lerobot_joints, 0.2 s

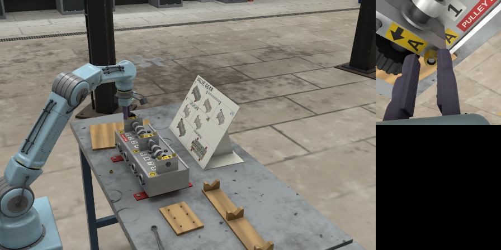R joints -10 32 32 76 -45 92 -126, 546 267 184, -1 -1 -100, -64 -77 1, 20. Torso joints 439. Base. Camera 83 -1295 922, 39 81 -43, 90 -43 1
{"j1.pos": -9.8, "j2.pos": 32.5, "j3.pos": 32.1, "j4.pos": 75.5, "j5.pos": -44.7, "j6.pos": 92.5, "j7.pos": -126.2, "grip.pos": 28, "t1.pos": 438.5, "forward.pos": 0.0, "left.pos": 0.0, "turn_left.pos": 0.0}

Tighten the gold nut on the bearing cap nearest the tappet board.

{"j1.pos": -9.8, "j2.pos": 32.5, "j3.pos": 32.0, "j4.pos": 75.5, "j5.pos": -44.6, "j6.pos": 92.5, "j7.pos": -125.8, "grip.pos": 0, "t1.pos": 438.5, "forward.pos": 0.0, "left.pos": 0.0, "turn_left.pos": 0.0}
